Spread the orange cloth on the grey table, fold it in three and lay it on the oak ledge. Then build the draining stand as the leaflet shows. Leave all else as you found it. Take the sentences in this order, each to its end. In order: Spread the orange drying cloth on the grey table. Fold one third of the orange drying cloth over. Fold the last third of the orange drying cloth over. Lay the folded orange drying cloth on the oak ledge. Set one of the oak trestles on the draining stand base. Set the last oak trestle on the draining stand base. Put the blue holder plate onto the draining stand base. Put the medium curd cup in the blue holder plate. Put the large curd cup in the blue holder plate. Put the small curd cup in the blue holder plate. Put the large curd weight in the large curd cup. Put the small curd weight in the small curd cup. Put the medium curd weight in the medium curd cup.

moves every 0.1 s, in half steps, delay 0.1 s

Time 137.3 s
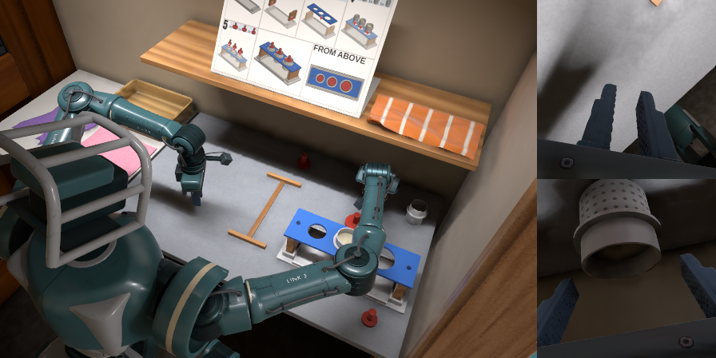C547 R590735462530577557412499547094e546688362 L457722436500600500496500400020e387663465

R498524501
R500510500
hold
R500500500500500500460
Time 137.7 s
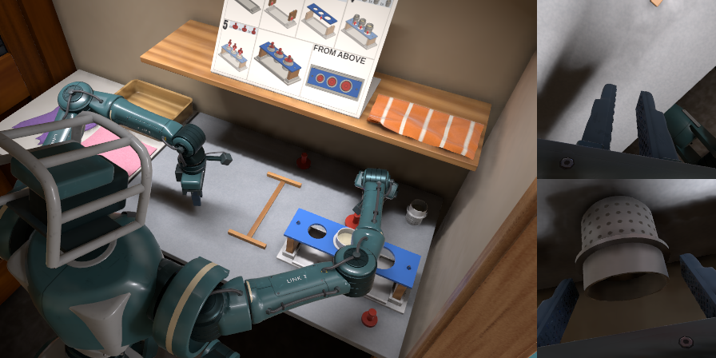C547 R590738462530577557412499547094e546689362 L457722436500600500496500400020e387663465

R500498500500500500460
R500498500500500500460
R500500500500500500460
R500500500500500500460
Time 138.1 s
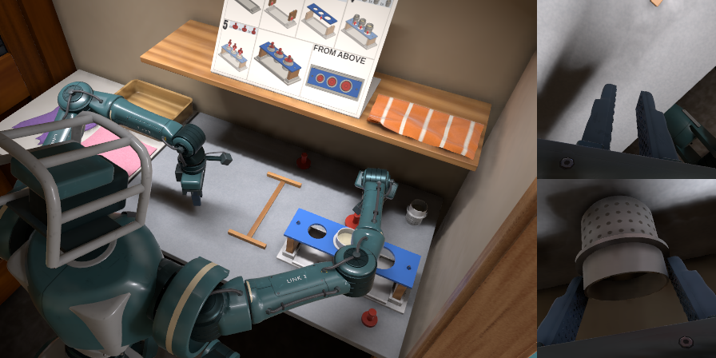C547 R590738462530577557412499547068e546689362 L457722436500600500496500400020e387663465

R500500500500500500490
R500500500500500500490
R500500500500500500490
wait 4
R500482487
R497462470
R494446442
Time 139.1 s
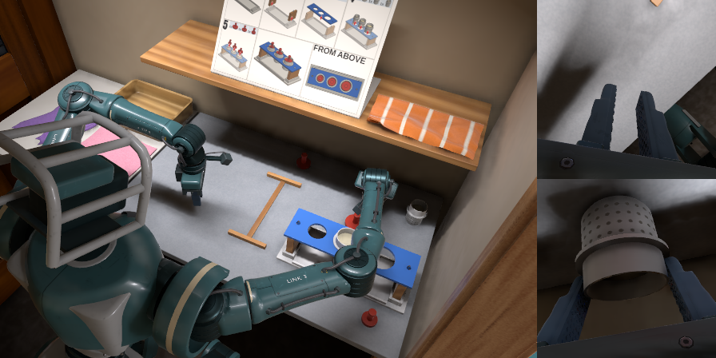C547 R590736461530577556412500547067e547688359 L457722437500600500496500400020e387663465

R489446420e512478409
R488446406e509482398
R485446408e501488402
R483444409e497492411
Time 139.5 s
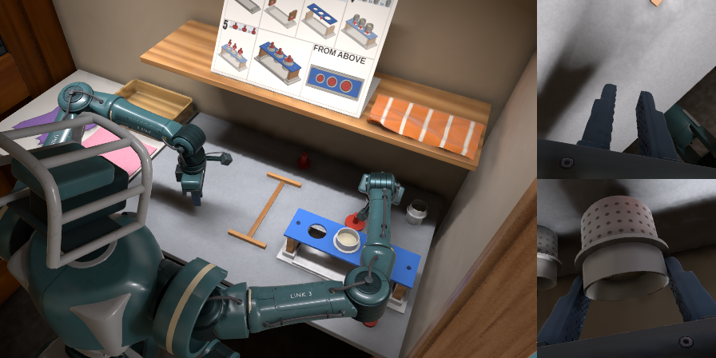C547 R588727447530577557412500547067e549685344 L457722436500600500496500400020e387663465

R483442409
R482440412
R480442413
R478452408
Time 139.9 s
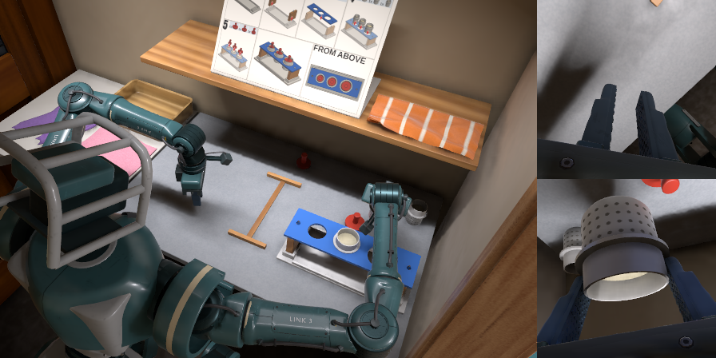C547 R583713426530577557412499547067e546685322 L457722436500600500496500400020e387663465

R477464403
R480480399
R483492400498500501500
R486504419
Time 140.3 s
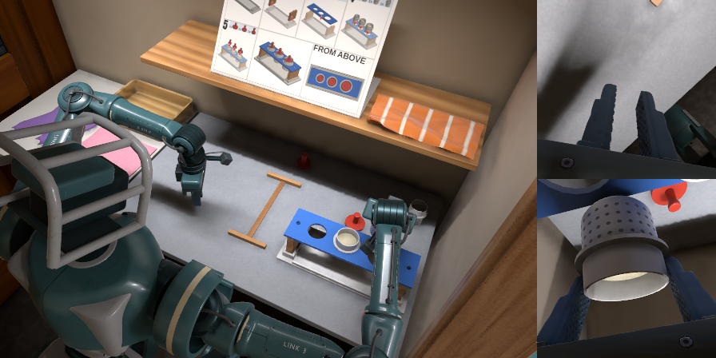C547 R579707405530577557412499547067e540690305 L457722436500600500496500400020e387663465

R490508444
R493508470
hold
hold
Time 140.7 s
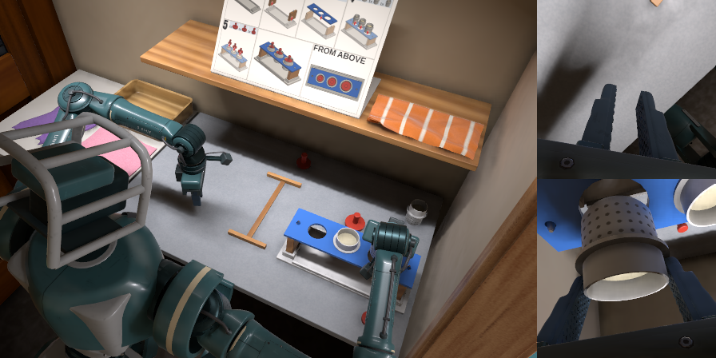C547 R577709395529577556412499547067e536693299 L457722436500600500497500400020e387663465

hold
R500500500
R500504500
R499508498
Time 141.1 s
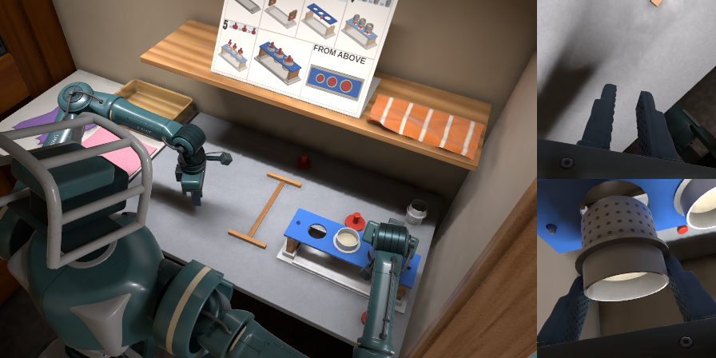C547 R577709395529577556412499547067e536693299 L457722436500600500496500400020e387663465

R497512499
R497512499
R500510500
R502508499
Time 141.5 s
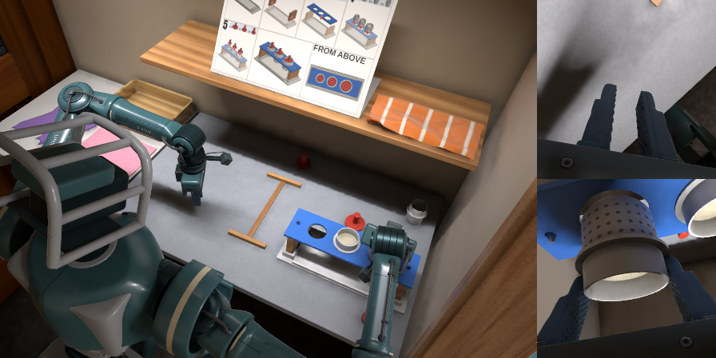C547 R576712395529578556412499547067e536693298 L457722436500600500496500400020e387663465

R501508497
R499510498
R498510501
R498510501
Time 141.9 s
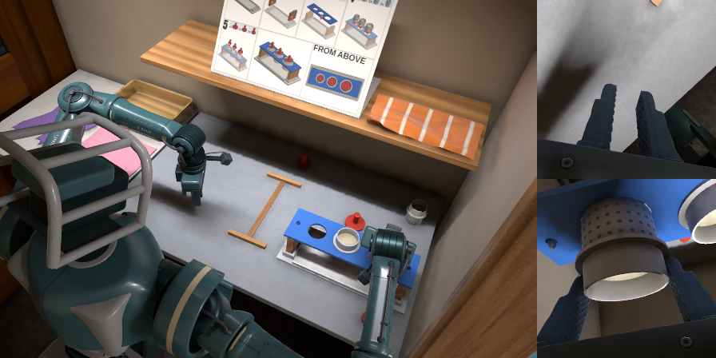C547 R577714395529577556412499547067e535693298 L457722436500600500496500400020e387663465

R500510500e499508503
R499510498
R499510498
R499510498
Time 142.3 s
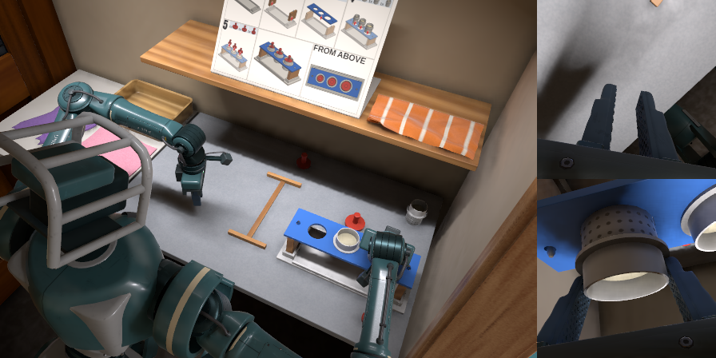C547 R577716395529577556412499547067e535694297 L457722436500600500496500400020e387663465

R500510500
R500510500
R500510500
R499510498
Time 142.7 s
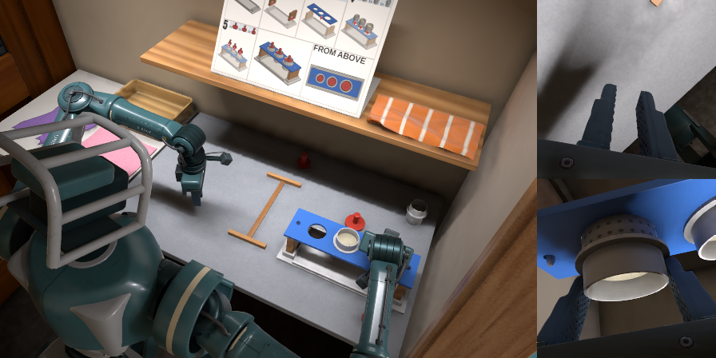C547 R577719395529578556412499547067e535694297 L457722436500600500496500400020e387663465

R499510498
R500510500
R500510500
R500508500
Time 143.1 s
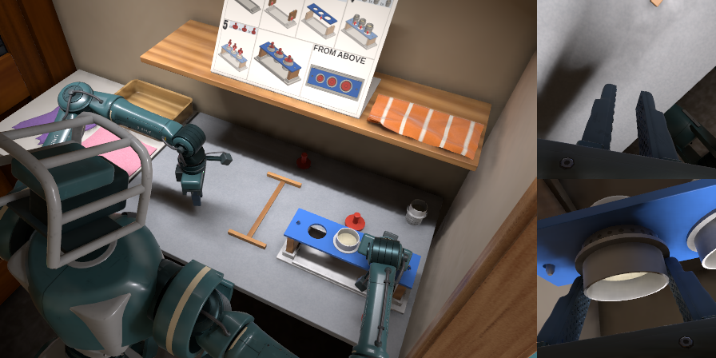C547 R577721395529577556412499547067e535695296 L457722436500600500496500400020e387663465

R497508499
R497510499
R500510500
R500508500
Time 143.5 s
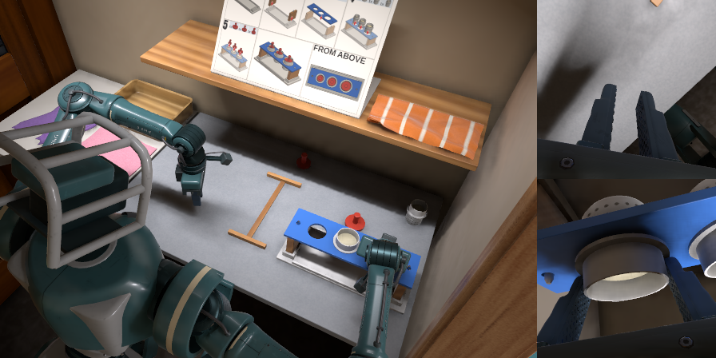C547 R576723395529577556412499547067e534695296 L457722436500600500496500400020e387663465

hold
hold
R500502500498500501513
hold
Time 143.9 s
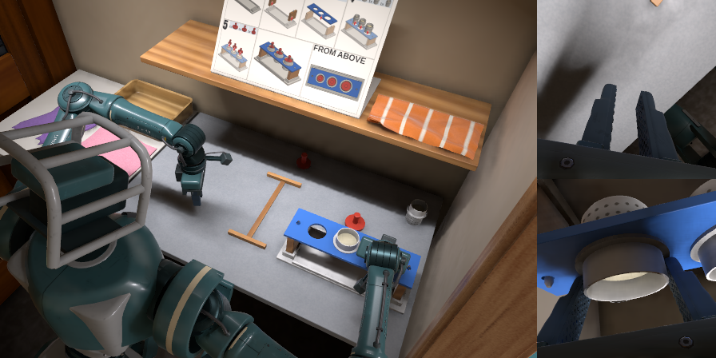C547 R576724395529577556412499547073e534695296 L457722436500600500496500400020e387663465

hold
hold
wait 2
R501474502
R507452508
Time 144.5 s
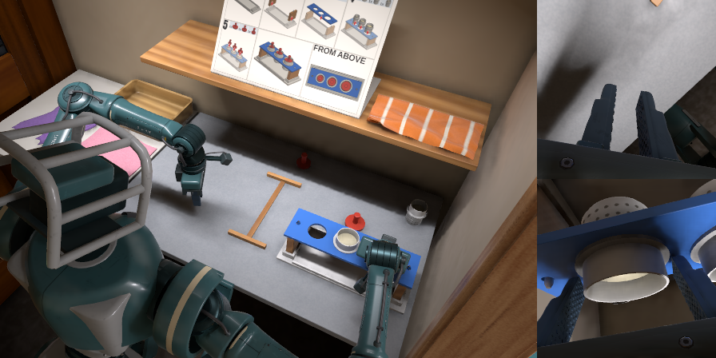C547 R576724395529578556412499547080e535694296 L457722436500600500496500400020e387663465

R531464536500506500500
R554498566500514500500
R568520584500518500500
R569522586502518499500
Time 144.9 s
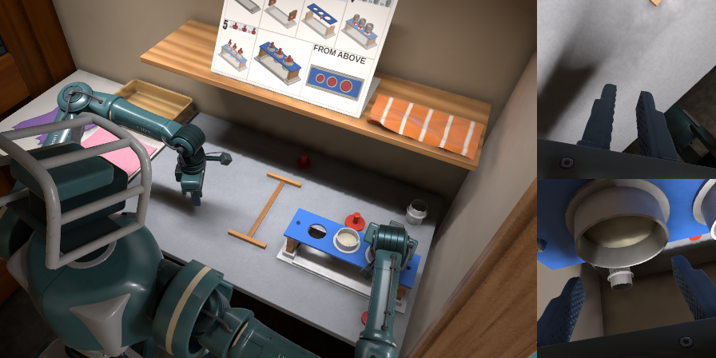C547 R584719405532578554415499552080e542689309 L457722436500600500496500400020e387663465

R571522585501518497500
R571524585501518497497e527476601
R571524585501518497500e522478609
R572520586501518497500e513482613
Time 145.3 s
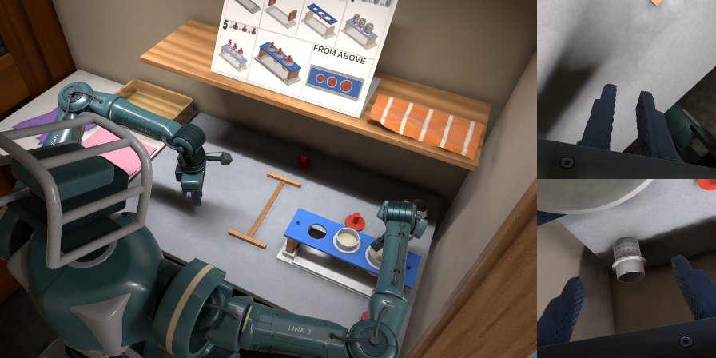C547 R599723422539578549422499563077e548685330 L457722436500600500496500400020e387663465

R571524585502516499500
R569522581502516499497
R557520567501514497500
R542514552501512497500
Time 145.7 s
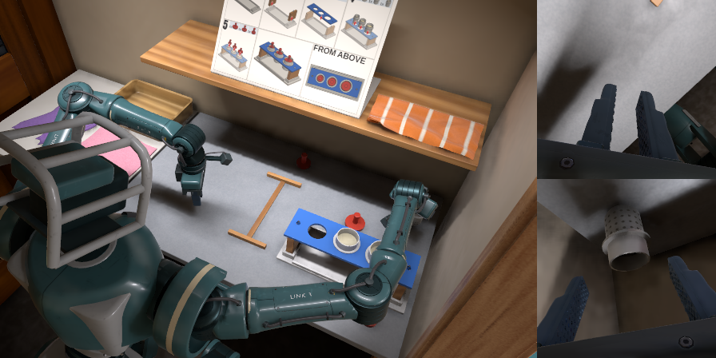C547 R613727439545577545430499571074e548685354 L457722436500600500496500400020e387663465

R524506528
R510502510
hold
hold
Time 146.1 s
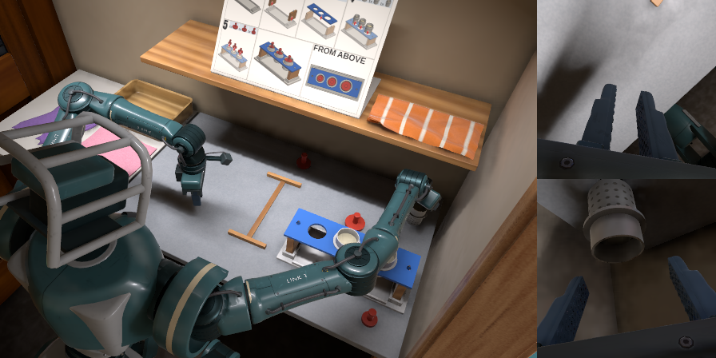C547 R617728444547577543433499574074e546686361 L457722436500600500496500400020e387663465

R502520499
R504538498
R504548498
R503540501
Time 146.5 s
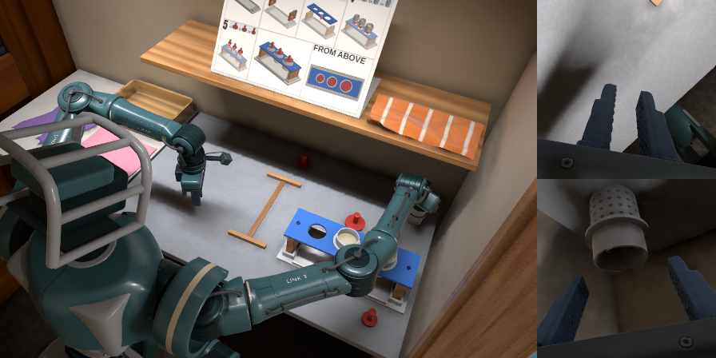C547 R618732444547577543433500574074e546687361 L457722436500600500496500400020e387663465

R500524500
hold
hold
R500500500500500500460
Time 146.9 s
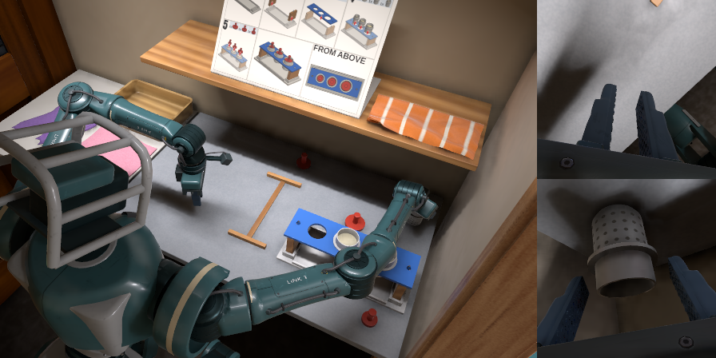C547 R618738444547577543433499574074e546690361 L457722436500600500496500400020e387663465

R500500500500500500460
R500500500500500500460
R500500500500500500460
R500500500500500500460
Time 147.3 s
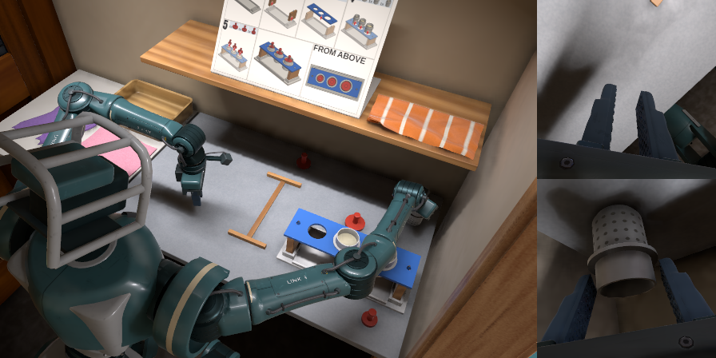C547 R618738444547577543433499574050e546690361 L457722436500600500496500400020e387663465

R500500500500500500460
R500500500500500500490
R500500500500500500490
R500500500500500500490
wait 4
R493474499e502480495
R480450497
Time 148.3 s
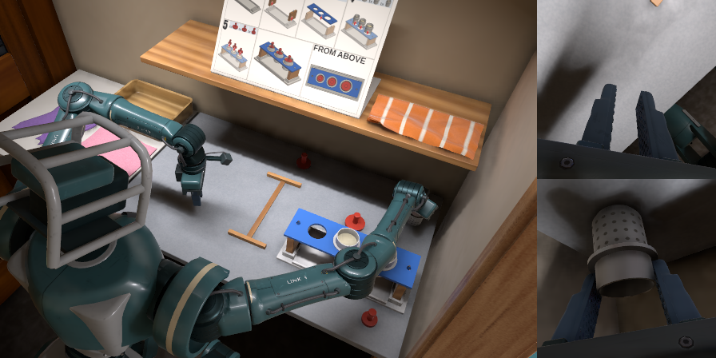C547 R618738444547577543433500574047e546689361 L457722436500600500496500400020e387663465

R448440492
R415452486
R396462483
R393464483
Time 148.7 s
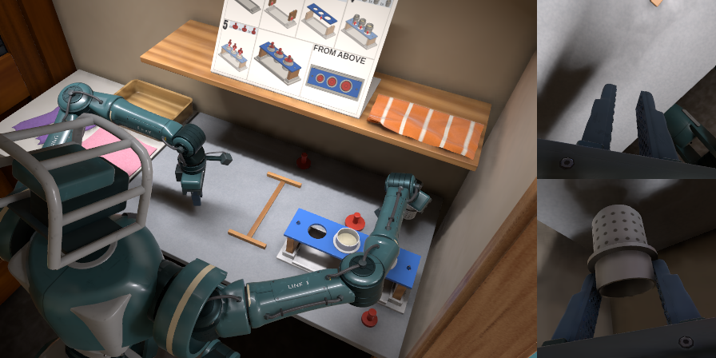C547 R605727442548576543433500574047e548682349 L457722436500600500496500400020e387663465

R392462481
R397458481
R397452478e498480462
R399450473
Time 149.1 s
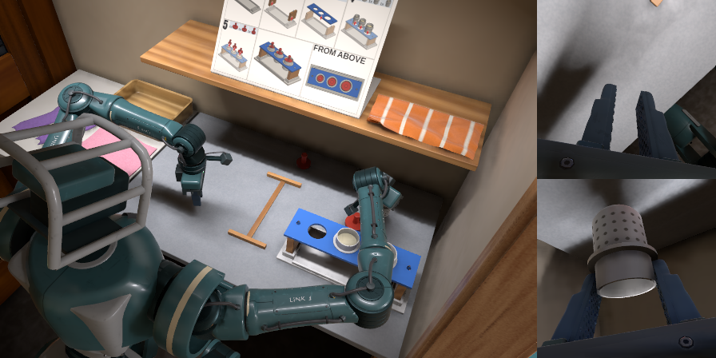C547 R586720439547577543433500574047e548681341 L457722436500600500496500400020e387663465

R402452466
R403460459
R405468451
R404476445
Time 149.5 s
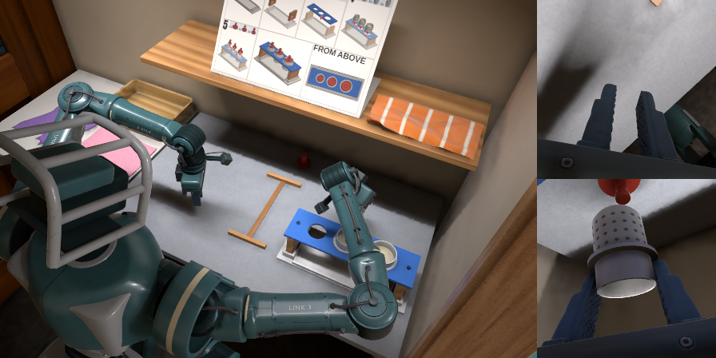C547 R563710430547577544433499574047e547678333 L457722436500600500496500400020e387663465

R404484440
R410492439
R430502449
R450508466
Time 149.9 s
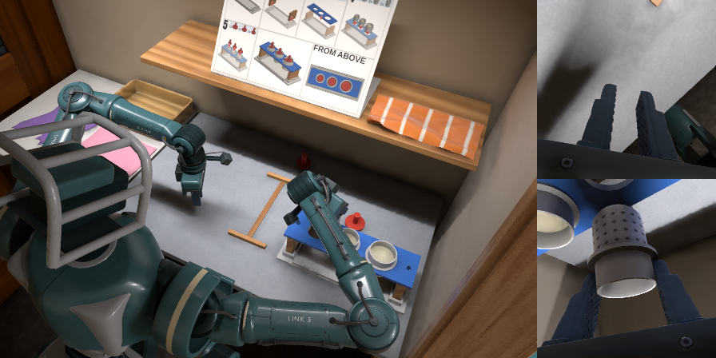C547 R544707418547576544433499574047e547679327 L457722436500600500496500400020e387663465

R475508484
R491504496
hold
hold
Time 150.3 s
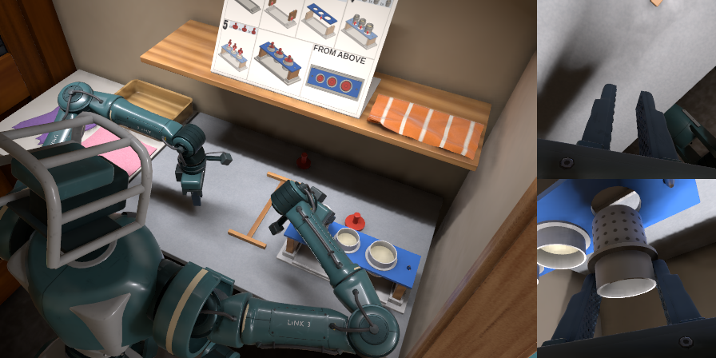C547 R539709415547577543433499574047e547680326 L457722436500600500496500400020e387663465

R500500500
R500504500
R498508501
R496510500
R496510500
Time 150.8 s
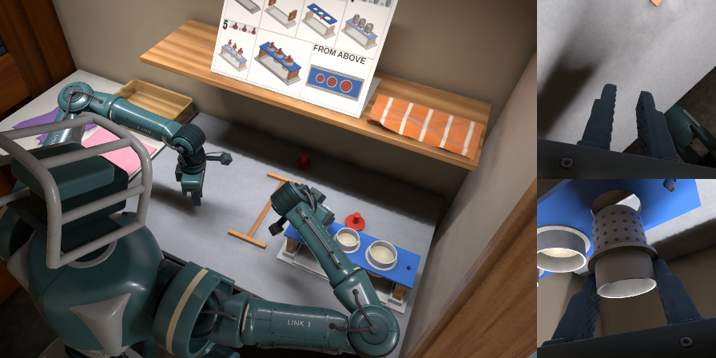C547 R539710415547577543433499574047e547680326 L457722436500600500496500400020e387663465

R498512501
R500512500
R500510500
R499510498
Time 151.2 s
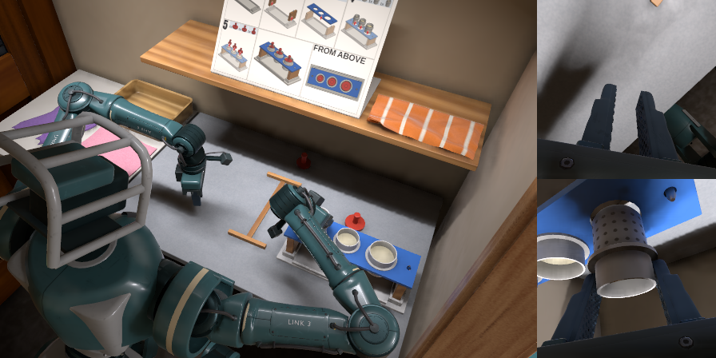C547 R539713415547577543433499574047e547681326 L457722436500600500496500400020e387663465

R500510500e499496498
R500510500
R500510500
R499512498499500503500
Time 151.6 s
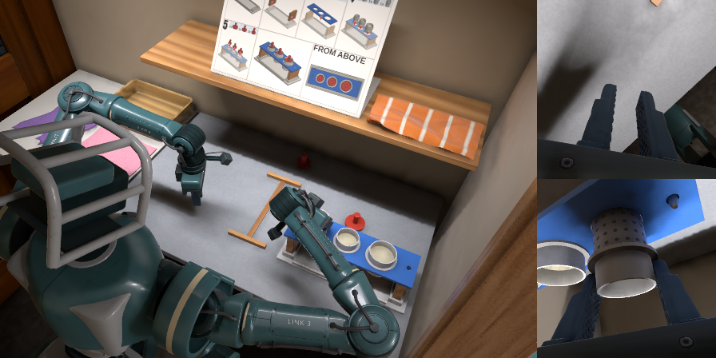C547 R539714415547577543433499574047e547680326 L457722436500600500496500400020e387663465

R500512500
R500510500
R500510500
R499510498
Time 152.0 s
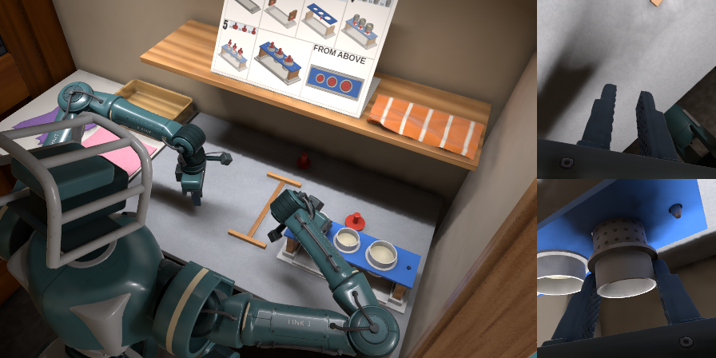C547 R539717415546578543433499574047e547681325 L457722436500600500496500400020e387663465

R500510500
R500510500
R498510501
R497512499
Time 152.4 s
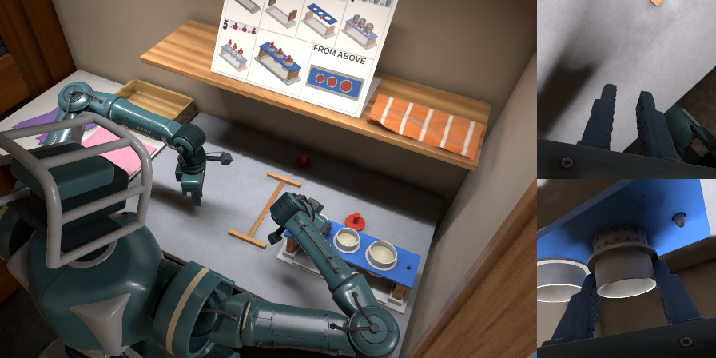C547 R539720415546578543433499574047e547682325 L457722436500600500496500400020e387663465

R500512500
R500512500
R500510500
R499510498
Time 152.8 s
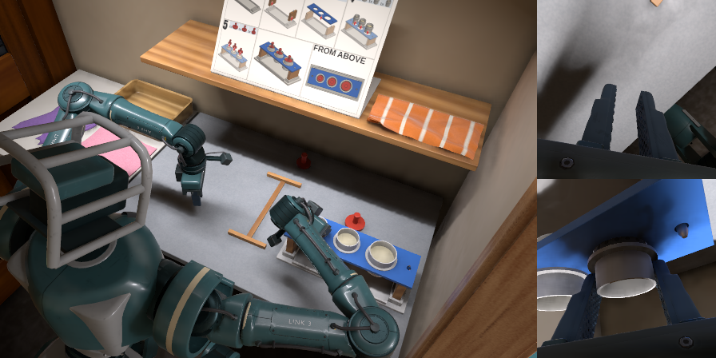C547 R539722415546578543433499574047e547682325 L457722436500600500496500400020e387663465

R500510500
R500510500
hold
hold
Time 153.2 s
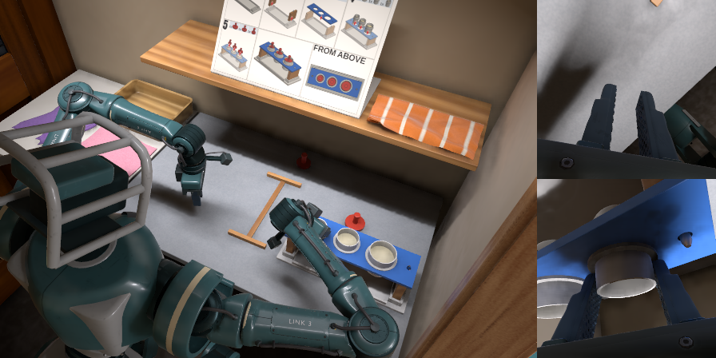C547 R539724415547577543433499574047e547683325 L457722436500600500496500400020e387663465

R500504500500500500513
hold
R500502500
hold
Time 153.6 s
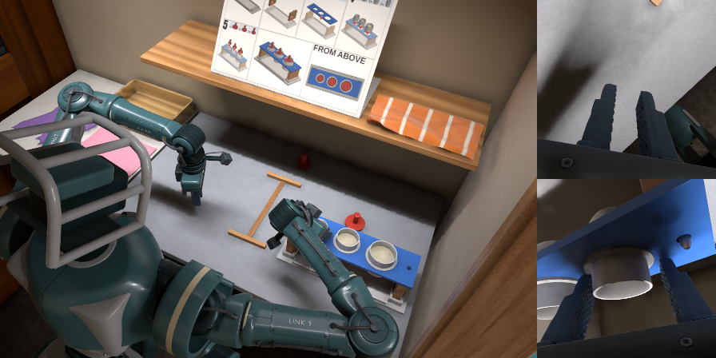C547 R538724416547577543433499574060e547683325 L457722436500600500496500400020e387663465

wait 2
R502476499
R506452503498502501500
R524454528495508507500
R545476553490514515500e505468556
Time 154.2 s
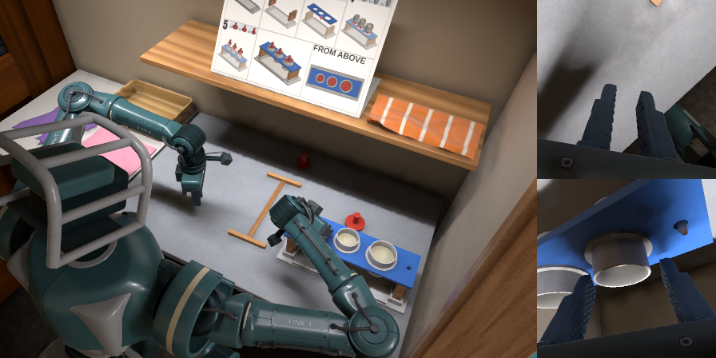C547 R539718416547578542433499575060e547681328 L457722436500600500496500400020e387663465

R562504564486520521500e505472568
R571524560486522521500e502482567
R574544549486522524500e500494564
R576556543486522524493
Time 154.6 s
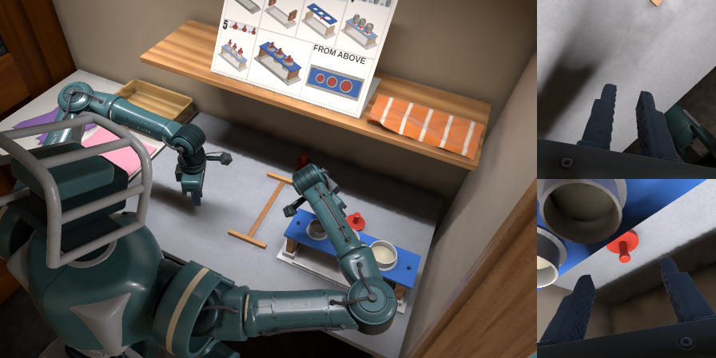C547 R550718427540586530443498582060e548677339 L457722436500600500496500400020e387663465

R574560540485522522500
R570560537486520521490
R556550531489516517500
R540538524493514513500
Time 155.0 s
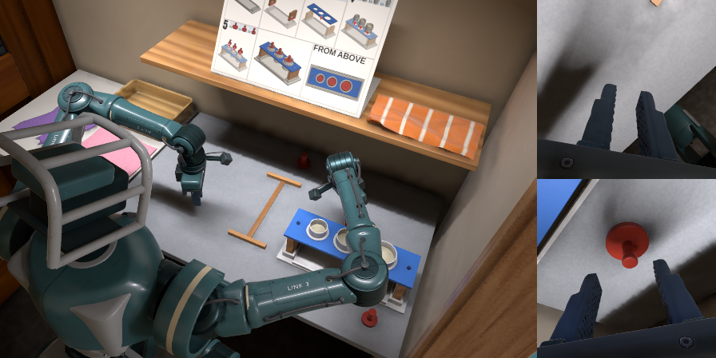C547 R567731436527595514458499591046e547679356 L457722436500600500496500400020e387663465

R523520513497508506500
hold
hold
R500500500
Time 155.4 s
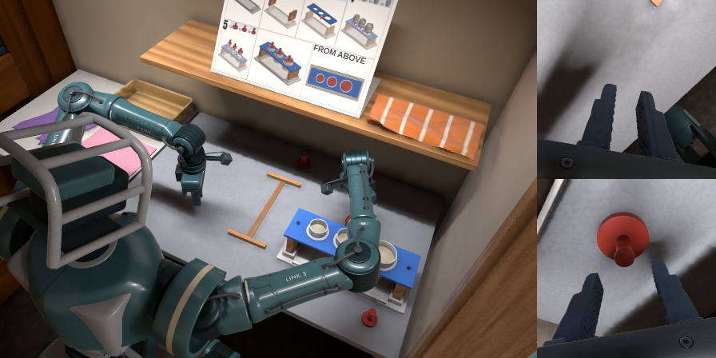C547 R571735439523597510463499593046e546680360 L457722436500600500496500400020e387663465

R500504500
R500522500
R502544499497500499500
R502554499
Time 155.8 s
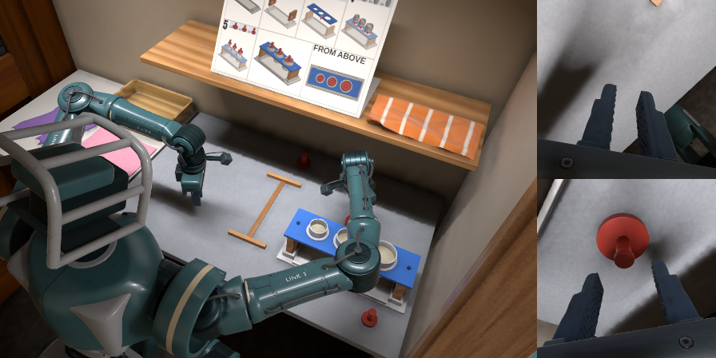C547 R571736439523597510463499593046e546681360 L457722436500600500496500400020e387663465

R500548500500500500500e500510504
R498528501
hold
R500500500
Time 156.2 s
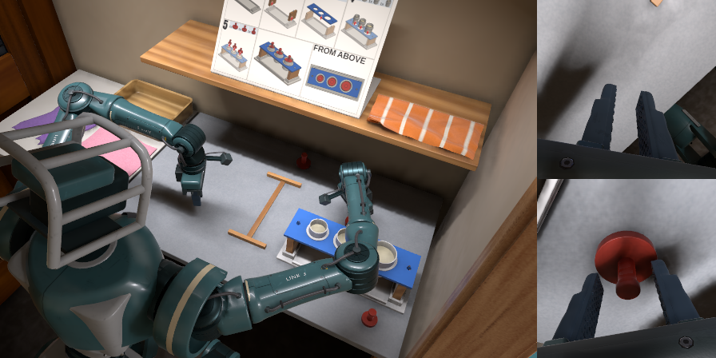C547 R571745439523597509463500593046e546683361 L457722436500600500496500400020e387663465

R502500499500500500460
R500500500500500500460
R500500500500500500460
R500500500500500500467
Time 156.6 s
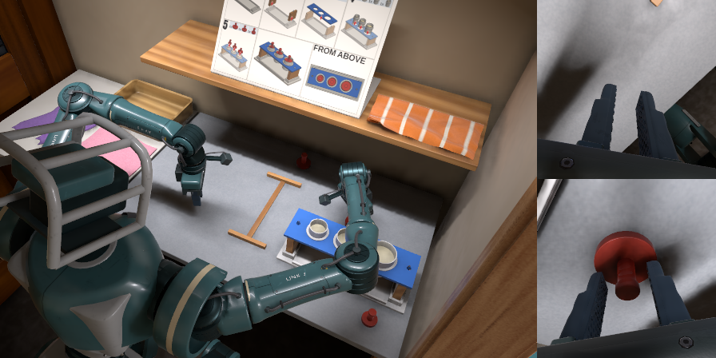C547 R571745439523597509463500593029e546683361 L457722436500600500496500400020e387663465

hold
R500500500
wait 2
R501478493
R502452483
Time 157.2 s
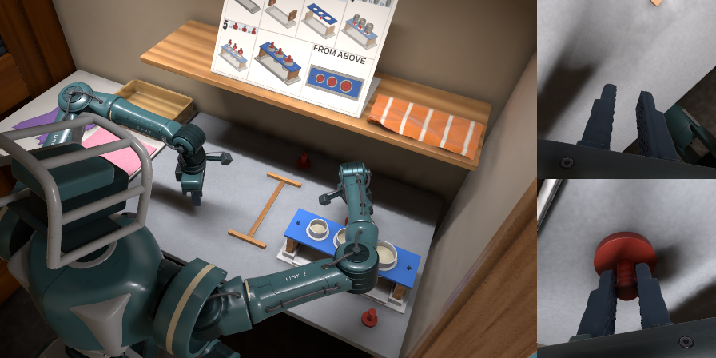C547 R571745439523597509463500593019e546683360 L457722436500600500496500400020e387663465

R504424470
R505412454
R507408446
R507410442
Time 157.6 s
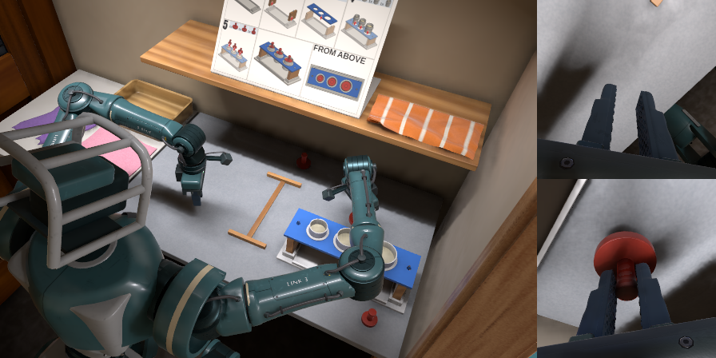C547 R572731431523597510463500593019e547678351 L457722436500600500496500400020e387663465

R507418437e501478443
R511424428
R513434418
R514446413
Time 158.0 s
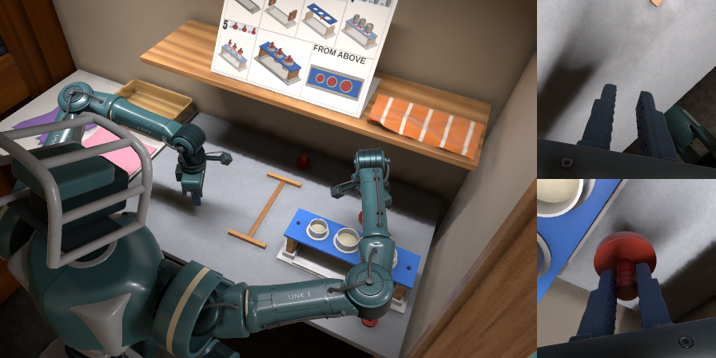C547 R574716419523597510462500593019e547675342 L457722436500600500496500400020e387663465

R512464409
R510480408
R504496423
R501508447
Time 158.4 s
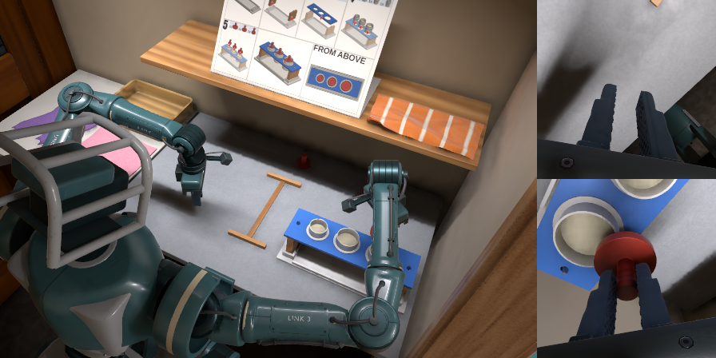C547 R576709399523597510462499593019e546680323 L457722436500600500496500400020e387663465

R499508473
hold
hold
hold
